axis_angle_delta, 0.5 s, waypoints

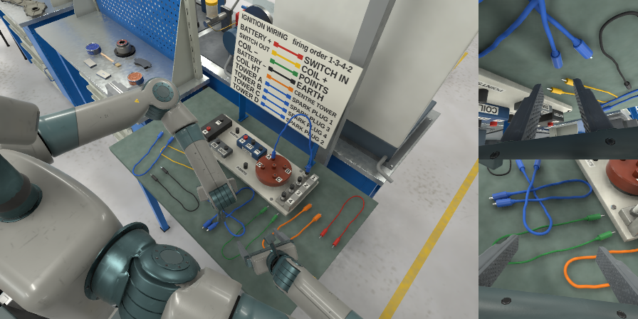R 393 -282 71, 45 54 -71, 76 -65 0, 120. L 511 -23 64, 48 51 -72, -73 68 -1, 47. Base. Camera 31 -410 1005, 53 30 -80, 49 -87 1

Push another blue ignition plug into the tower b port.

right position: 0.0 0.0 0.0
left position: -0.3 0.0 -0.5; rotation: 0.94 0.31 0.13 1.2; gripper: 4.1
base: 0.0 0.0 0.0
